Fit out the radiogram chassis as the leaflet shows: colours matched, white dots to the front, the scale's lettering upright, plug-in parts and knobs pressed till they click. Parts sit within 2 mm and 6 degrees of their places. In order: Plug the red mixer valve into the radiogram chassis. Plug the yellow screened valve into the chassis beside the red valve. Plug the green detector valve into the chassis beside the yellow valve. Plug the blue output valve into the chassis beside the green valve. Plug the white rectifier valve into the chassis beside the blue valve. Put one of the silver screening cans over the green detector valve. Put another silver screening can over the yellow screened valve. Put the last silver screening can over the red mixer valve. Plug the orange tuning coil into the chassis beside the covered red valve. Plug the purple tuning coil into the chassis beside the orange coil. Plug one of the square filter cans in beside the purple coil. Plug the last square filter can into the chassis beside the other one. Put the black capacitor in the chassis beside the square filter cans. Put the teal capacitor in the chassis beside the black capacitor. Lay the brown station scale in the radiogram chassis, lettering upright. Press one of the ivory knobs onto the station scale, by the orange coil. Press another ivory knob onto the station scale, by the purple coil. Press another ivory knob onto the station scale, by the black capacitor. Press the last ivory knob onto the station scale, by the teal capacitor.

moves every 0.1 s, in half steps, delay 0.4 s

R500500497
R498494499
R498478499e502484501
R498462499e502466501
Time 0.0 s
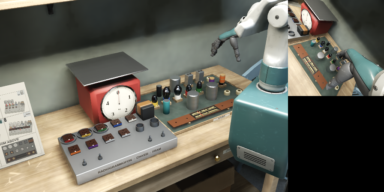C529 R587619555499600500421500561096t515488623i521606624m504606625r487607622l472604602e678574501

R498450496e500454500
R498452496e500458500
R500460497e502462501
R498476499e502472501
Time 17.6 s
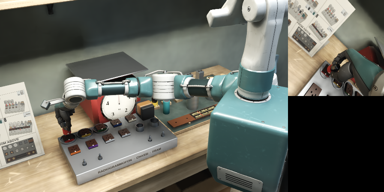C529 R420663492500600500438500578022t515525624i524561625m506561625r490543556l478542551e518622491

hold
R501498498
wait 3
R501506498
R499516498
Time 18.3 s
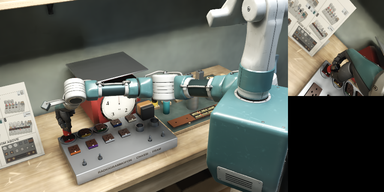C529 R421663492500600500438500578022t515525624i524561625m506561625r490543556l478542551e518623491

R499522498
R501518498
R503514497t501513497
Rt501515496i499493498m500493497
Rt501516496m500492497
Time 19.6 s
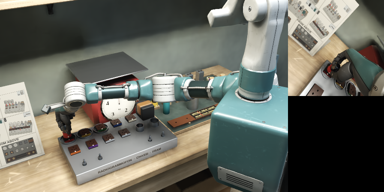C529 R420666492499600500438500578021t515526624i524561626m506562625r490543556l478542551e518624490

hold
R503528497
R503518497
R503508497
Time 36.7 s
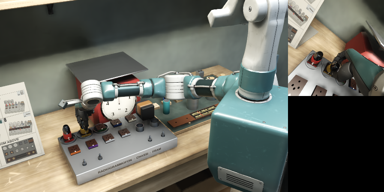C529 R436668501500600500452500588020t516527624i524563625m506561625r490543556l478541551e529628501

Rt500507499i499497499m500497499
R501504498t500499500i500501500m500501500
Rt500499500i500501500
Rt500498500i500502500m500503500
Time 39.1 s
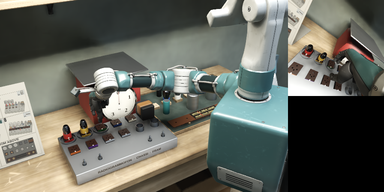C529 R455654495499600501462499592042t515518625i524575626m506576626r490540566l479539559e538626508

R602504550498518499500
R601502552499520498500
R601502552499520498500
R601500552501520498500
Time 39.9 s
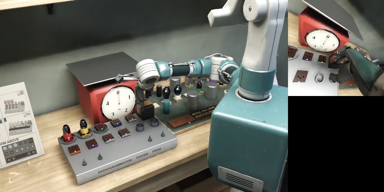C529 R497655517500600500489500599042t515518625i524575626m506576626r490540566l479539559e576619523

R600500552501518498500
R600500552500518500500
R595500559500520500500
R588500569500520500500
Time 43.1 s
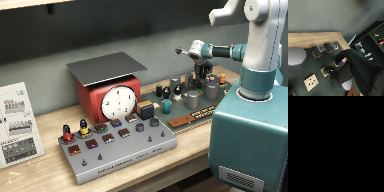C529 R569668597500600500552500586042t515518625i524575626m506576626r490540566l479539559e616607518

R501504496t500504500i500494500m500494500
Rt500504500i500494500m500494500
Rt500499500i500494500m500494500
Rt500499500i500499500m500494500
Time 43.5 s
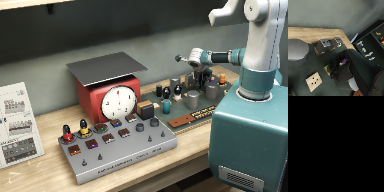C529 R569676597500600500552500586033t515523625i524571626m506571626r490540566l479539559e615609518

Rt500505499i500497499m500498499
Rt501511497i499496498m500498498r500500498l500500499
Rt501511498r500500497l500500498
Ri499495499m500497499l500500497
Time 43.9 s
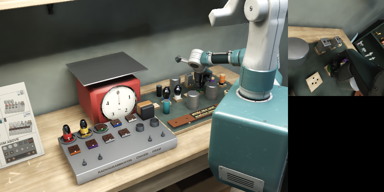C529 R569677597500600500552500586025t515525625i524565626m506564626r490540566l479539559e615609518

Rr500500497
R501496498t501510498i499493499m500496499r500500497l501501498
R501480498t501511497i499493498m500495498l501501498
R501458498t501513497r500500497l501501498
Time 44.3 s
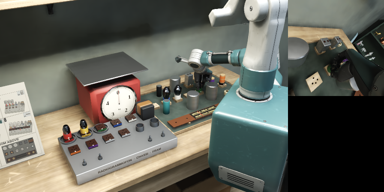C529 R569677597500600500552500586023t515526624i524565625m506563625r490540564l479539558e615609518

R501428498
R498406493t501513497i499493498r500501497l500500498
R488398478
R474404459m499494498l500500498
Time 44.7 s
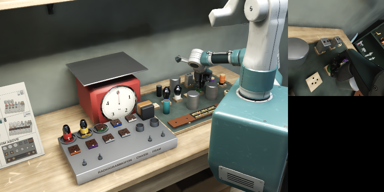C529 R569676597500600500552500586022t515527624i524564626m507563625r490540561l479540555e615609518

R457430433t502515496i499492497m499493497r500501498l500501498
R444460413499502502500t502516495i499491497
R437484403t502518495i498490497m500492497r499501499
R433492399r499502499
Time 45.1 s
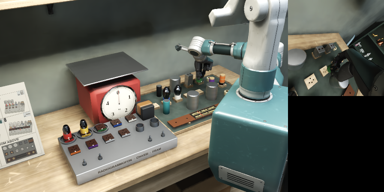C529 R568660595500600500551500586022t515527624i524564626m507563625r490541558l479540553e618605517

R431496401e476510512
R428496402e465514515
R423496405e453518518
R420498410e438528520
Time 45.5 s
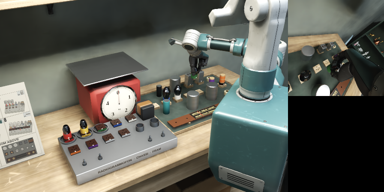C529 R558649580500600501552500585021t515528624i524564625m506563625r490542556l478541551e618604517

R424498424e432528518
R429500436e435506517
R430498440t502516496e435476517
R420494437499500502500t501512497i499492498m500494498e427456516
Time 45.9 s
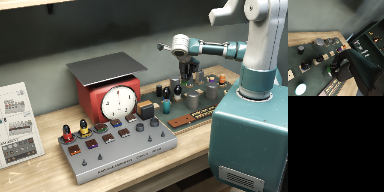C529 R544649561500600501552499585021t515528624i524564625m506563625r490543556l478541551e611606520

R411494435e411452514
R404494435
R401496438t502515496i498491497m500494497
R398496441t502516495i498490497m500493496
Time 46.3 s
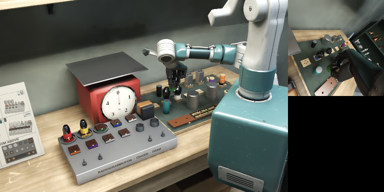C529 R528648548500600500552500585021t515528624i524564625m506563625r490543556l478541551e598608523

R398494441t502518495m500492496e389454482
R398494441e391442475
R398494441i498490497m500492497e392440464
R398496441e389442451
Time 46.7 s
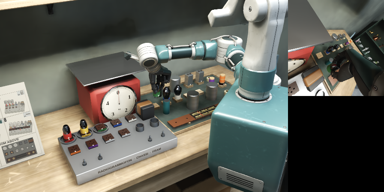C529 R509647535500600500552500585021t515528624i524564626m506563626r490543556l478541551e578601525

R400494444e392444442
R399492446e394458434
R396494449e396478428
R394500457
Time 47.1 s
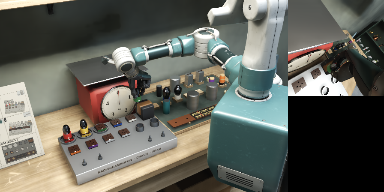C529 R488647524500600500552500585021t515528624i524564625m506563625r490543556l478541551e555591520

R403514468
R433554481
R465584492
R490584497
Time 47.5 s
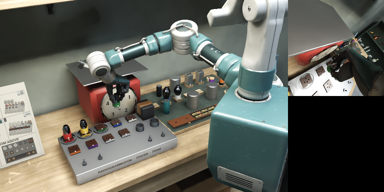C529 R467646513500600500552500585021t515528624i524564625m506563625r490543556l478541551e533582506

R501560498
R503528497t502516496
Rt502512497i499492498m500495498
hold
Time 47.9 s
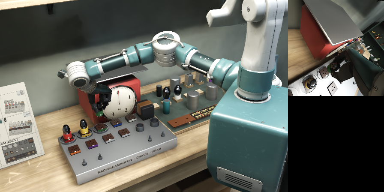C529 R451655508500600500552500585021t515528624i524564625m506563625r490543556l478541551e519590496

hold
Ri498492498
hold
hold
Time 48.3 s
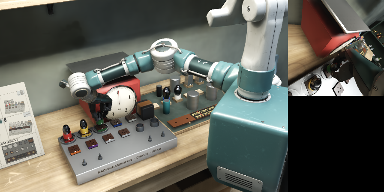C529 R451663509500600500552500585021t515527624i524564625m506563625r490543556l478541551e519595496

hold
hold
R505502491
R506506487
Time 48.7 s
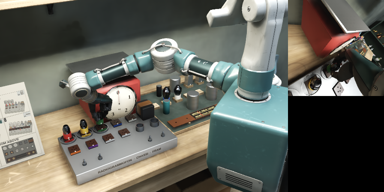C529 R451663509500600500552500585021t515527624i524564626m506563625r490543556l478541551e519595496

R506510487
R502512492e495504494
R501514496
R499516496t500513497m500494498
R501516496t500515496i499490497m500494497
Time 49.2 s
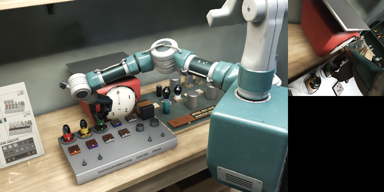C529 R452664508500600500552500585021t515527624i524565626m506563625r490543556l478541551e519595496

Rt501517495m500493497
Rt501518495i498489497
hold
Rt501521494i498488497m500491497
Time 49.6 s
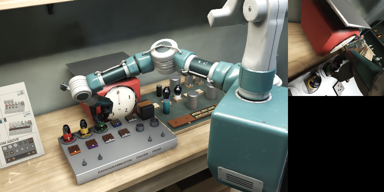C529 R452665507499600500552500585021t516527624i524565626m506563625r490543556l478541551e518596495

R501514498t502525491i498486495m500489495
R501520498i498485495
R501526496t502525491
R499532496
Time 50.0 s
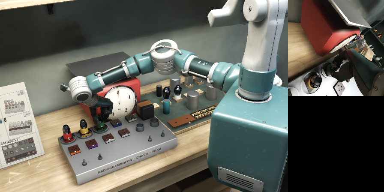C529 R452666507499600500552500585021t516528624i524564626m506563625r490543556l478541551e518596495

R499536498
R501536498
hold
Rt502524492i497488496
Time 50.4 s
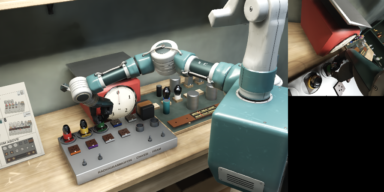C529 R452666507499600500552500585020t516528624i525564625m506563625r490543556l478541551e518597495

R501520498t501522494i498489497m499491497
R501512498
R501510496i498490497r500500501l500500501
R503510497
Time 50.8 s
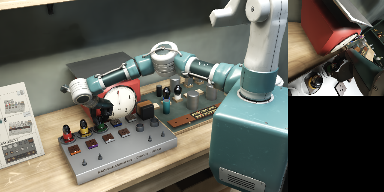C529 R452668507499600501553500585020t516527624i525563625m506562624r490543556l478541551e518598495

hold
R503510497
R503508497
R503502497t502524492i498488496m500490495
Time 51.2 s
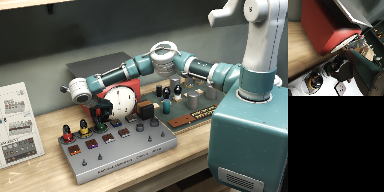C529 R452667507499600500552500585021t515527624i524563625m505562625r490543556l478541551e518597495

R501494496
R501492498t502526491i498487496m500489495
hold
hold
R501498496
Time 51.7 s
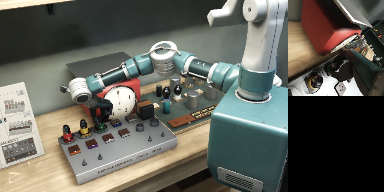C529 R452667507500600500552500585020t515527624i524563625m505562625r490543557l478541552e518597495

R501504498t502520494i498489497m500492496r500500499l500500499
Rt500507499i499496499m500497499l500500499
Rt500499500i500501500m500501500r500500501l500500501
Rt500499500i500501500m500502500r500500501l500500501
Rt500498500i500502500m500503500
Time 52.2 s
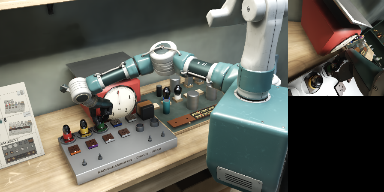C529 R452667507500600500552500585020t515528624i524564626m505562625r490543557l478541552e518597495

R503504497t500498500i500502500m500503500
Rt501495500i500506500m500507501r500499501l501499501
Rt501492499i500510499m501509500r500500502l501499503
Ri500508499r500497504
Rt500498500i500503500m501504500r500497504l500500503
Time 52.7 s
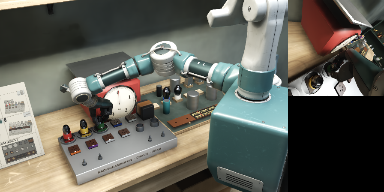C529 R451667507500600500552500585024t515525624i524565626m505564625r490543557l477541552e518597495

R501494496t500501500r500498504l500500503
R501468496r500499503l500500502e501480498
R504440499t500498500i500503500m500504500e504462501
R527426506500496500500t500494501i500507500m500507500r500500502l501500501
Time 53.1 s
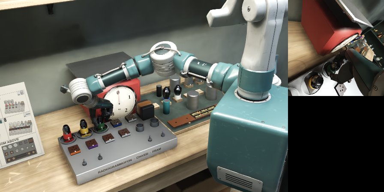C529 R452668507500600500552500585040t515518624i524574625m506572625r490542559l478540554e518597495

R556434516501490498500
R585460525500482500500
R601486531500478500500r500501501l500499501
R609500532498476499500
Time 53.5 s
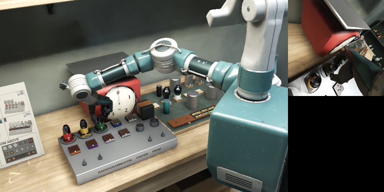C529 R452662507500600500552500585041t515519624i524575625m506574625r490539564l478540557e519593496

R608500531499476498500e610484559
R608500529501476498500l501500501
R608502529501478498500l501500501
R609502532498478499500
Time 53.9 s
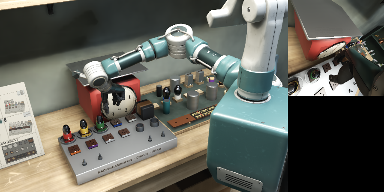C529 R467653512499600500542500591053t515513625i524581625m506580625r490540565l479540558e535585508

R609500534498476499500
R608500536500474500500e641516518
R605502539501474498500e646522507
R596500549501470498500e649544495
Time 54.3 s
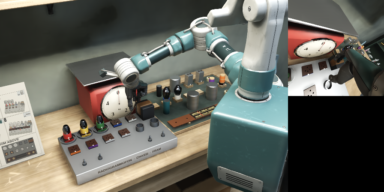C529 R489654520500600500526500596053t515513625i524581625m506581625r490540566l479539559e558583519

R589500561500468500500e647564482
R573500579502472501500e628556475
R554502593502476501500
R526502603502476499500
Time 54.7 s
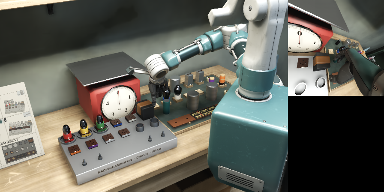C529 R511654528500600500509500600053t515513625i524581625m506581625r490540566l479539560e587586523

R504502609501476498500
R489502611501476498500
R483502603502478501500
R487508575502484501500
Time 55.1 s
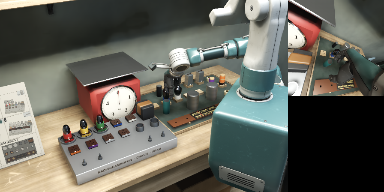C529 R526655544499600500489500599053t515513625i524581625m506581625r490540566l479539560e612597519

R492514543502490501500
R495512517
hold
hold
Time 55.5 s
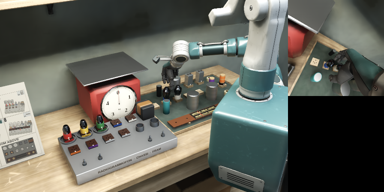C529 R526656566501600499472501596053t515513625i524581625m506581625r490540566l479539560e613597519

hold
hold
hold
hold
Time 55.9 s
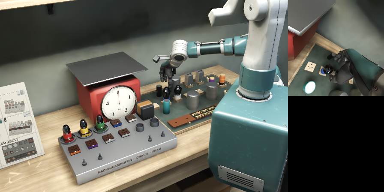C529 R524658573500600500468500595053t515513625i524581625m506581625r490540566l479539560e610597520

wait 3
R500520500
R499542504
R499558502
R501558498
R503554497499498502500
R503548497t500503500i500497500m500497500
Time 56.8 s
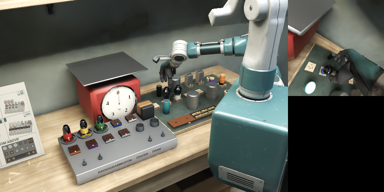C529 R524659573500600500468500595053t515513625i524581625m506581625r490540566l479539560e610597520

R501538496t500505500i500495500m500495500
R499526496m500495500
R501514496t500505500i500495500m500495500
Rt500505500i500495500m500495500
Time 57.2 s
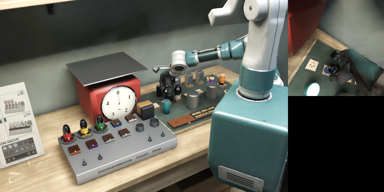C529 R524671574500600500468500595053t515513625i524581625m506581625r490540566l479539560e607599521

Rt500505500i500495500m500495500
Rt499505500i500495500m500495500
Rt499505500i500495500m500495500
Rt500506500i500495500m500495500
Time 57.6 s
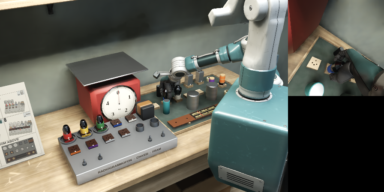C529 R524677573500600500467500595043t515518625i524576625m506575625r490540566l479539560e606600522

Rt500503500i500494500m500495500
Rt500501499i500494500m500495500
R501498498i499499500m500495500
Rt501510498i499497499m500498499
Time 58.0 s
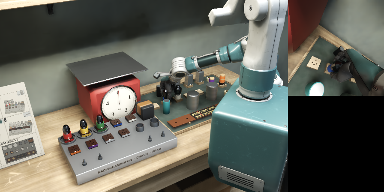C529 R524677573500600500468500595031t515523625i524569625m506569625r490540566l479539560e606600521

Rt502518496i499495498m500497498r500500497l500500497
Rt502521495i499493498m500496497
Rt501518496i499492498m500494497r500500497
Ri499491498r500500497l501501498
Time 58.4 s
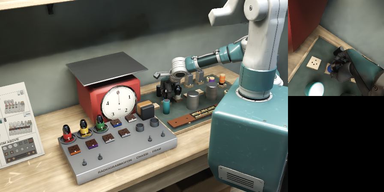C529 R524677573500600500468500595027t515523625i524565626m506564626r490540566l479539560e606600521

R501496498m500493497l501501498
R501482498t502518495i498490497r500500497l501501498
R499462498t502519495r500500497l500500498
R499432498l500500498
